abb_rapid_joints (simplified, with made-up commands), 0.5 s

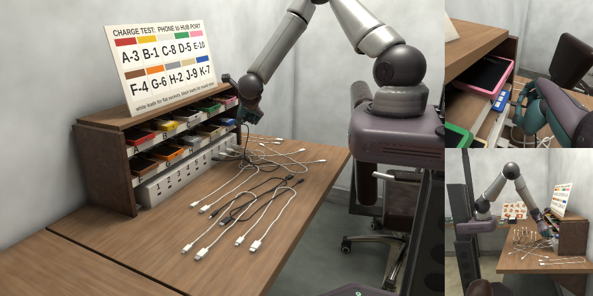R joints 37 53 42 111 75 -67 1, 545 -151 105, 47 -8 -88, -16 -99 1, 0, tips 18 36 106, 19 55 108, 6 45 63, -10 43 56, -22 42 51. Torso joints 744. Base. Camera 111 922 479, 40 -84 -37, -91 -41 -5
MoveAbsJ [36.9,53.2,42.0,111.0,75.2,-66.8,0.7], v10, fine, tool0;
g_MoveTo 0.0;
Set_thumb [17.5,35.8,106.2];
Set_index [19.4,55.5,108.0];
Set_middle [6.4,45.1,62.7];
Set_ring [-10.2,43.2,55.9];
Set_little [-22.0,41.9,50.8];
Set_torso [743.7];
Set_base [0.0,0.0,0.0];

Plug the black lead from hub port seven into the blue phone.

MoveAbsJ [35.2,54.3,42.2,107.7,78.9,-69.3,0.7], v30, fine, tool0;
Set_thumb [20.4,57.3,91.9];
Set_index [23.4,35.1,93.0];
Set_middle [6.4,44.6,63.7];
Set_ring [-10.2,42.8,56.4];
Set_little [-21.5,41.8,50.7];
Set_base [0.2,0.0,0.0];
